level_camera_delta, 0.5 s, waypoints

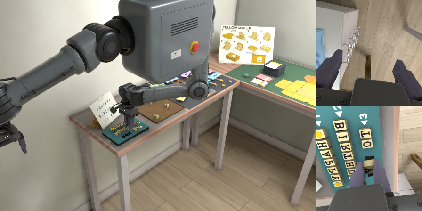R -151 912 1264, 0 100 0, 74 0 -67, 18. L -586 792 895, 0 100 0, 71 0 71, 94. Base. Camera 977, 0 53 85, 100 0 0

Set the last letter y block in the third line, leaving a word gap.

R497515496500507500482 L500500500 B500500500
